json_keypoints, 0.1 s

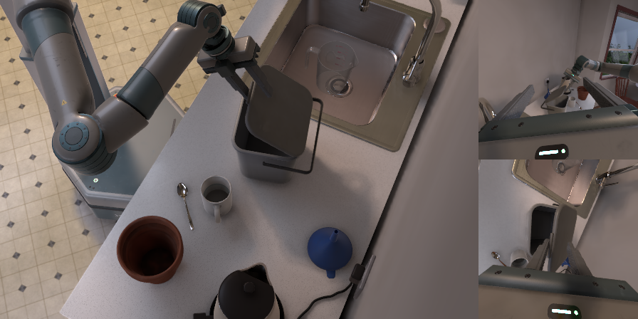R 577 -356 293, 47 -2 -88, 88 -7 47, 46. L 538 54 515, 21 -98 -7, -96 -22 18, 128. Camera 644 -1118 1390, -7 47 -88, 99 12 -2
{"right": {"points": [521.0, -353.4, 398.9, 548.1, -353.6, 277.4, 606.6, -358.5, 308.6]}, "left": {"points": [512.9, 170.7, 523.8, 466.8, 37.6, 528.6, 608.8, 69.8, 501.9]}}

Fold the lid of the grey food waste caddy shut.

{"right": {"points": [496.9, -351.2, 365.6, 527.3, -352.2, 244.8, 584.8, -356.8, 277.6]}, "left": {"points": [512.6, 170.5, 523.8, 466.6, 37.3, 528.6, 608.6, 69.6, 502.0]}}
